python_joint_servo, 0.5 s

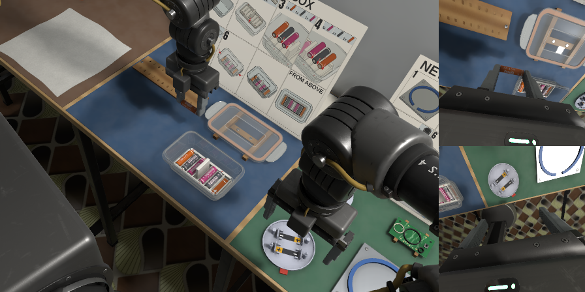R joints 115 35 -114 128 -71 11 -8, 429 -234 181, 0 0 -100, 15 -99 0, 110. L joints 107 16 -126 101 -56 10 3, 522 157 89, 0 0 -100, 18 -98 0, 49. Torso joints 782. Camera 90 -334 825, 44 39 -81, 74 -66 9
right.servo_j([2.015, 0.607, -1.982, 2.231, -1.238, 0.197, -0.137])
right.gripper.move(0.110)
left.servo_j([1.864, 0.276, -2.206, 1.755, -0.981, 0.183, 0.052])
left.gripper.move(0.049)
torso.move(0.782)

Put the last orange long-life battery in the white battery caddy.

left.servo_j([1.901, 0.030, -2.230, 1.755, -0.881, 0.217, -0.613])
left.gripper.move(0.040)
